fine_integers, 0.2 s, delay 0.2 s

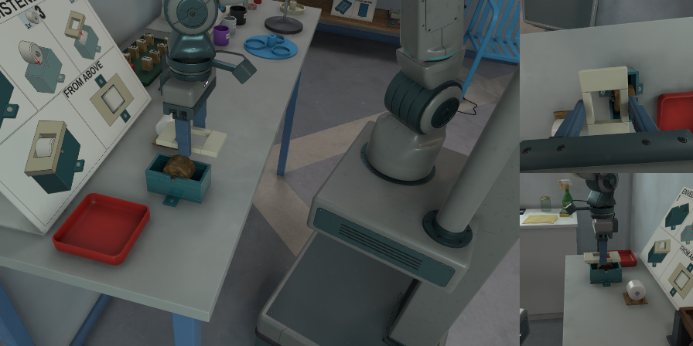R 365 341 96, 0 0 -100, -29 96 0, 59. Camera 11 794 515, 33 -68 -65, -86 -50 9
36455,34071,9573,4537,-31074,-24,5886

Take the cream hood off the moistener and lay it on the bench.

35420,26814,5948,4534,-31068,-4,4900
